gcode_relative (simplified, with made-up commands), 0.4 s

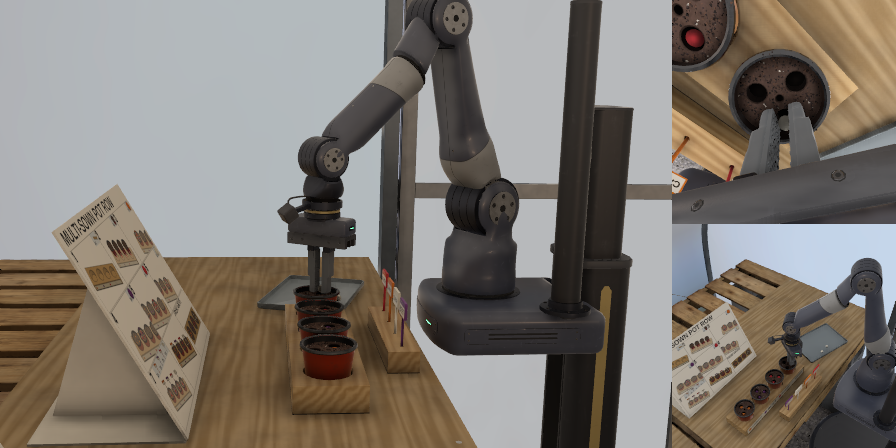R 387 155 87, 1 0 -100, 86 -51 0, 11. Base. Camera 501 1541 447, -10 -98 -18, -100 10 2

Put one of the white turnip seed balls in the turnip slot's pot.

G91 G1 X0.3 Y-0.7 Z0.6 A0.0 B0.0 C0.0 S26.5
